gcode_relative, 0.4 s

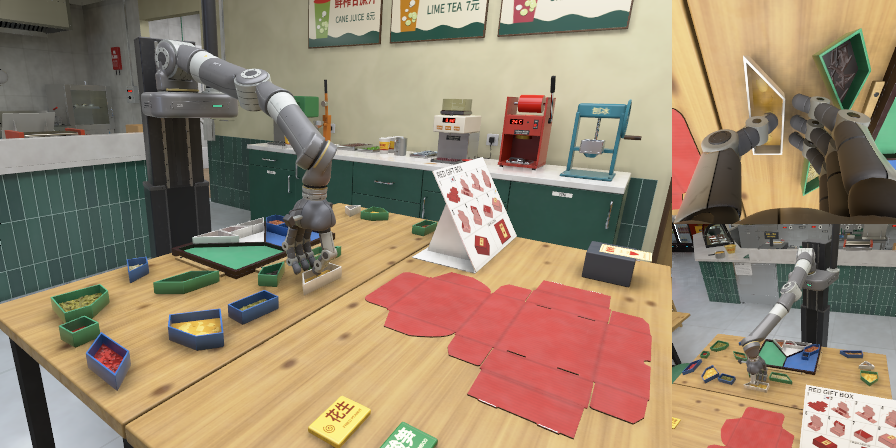R 771 103 46, -5 -1 -100, -95 -30 5, 16, tips 0 -20 176, 30 19 178, 0 19 178, -30 19 179. Base. Camera 1636 -418 448, -79 54 -28, 56 83 2

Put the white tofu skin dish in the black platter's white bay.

G91 G1 X-0.2 Y0.4 Z-5.3
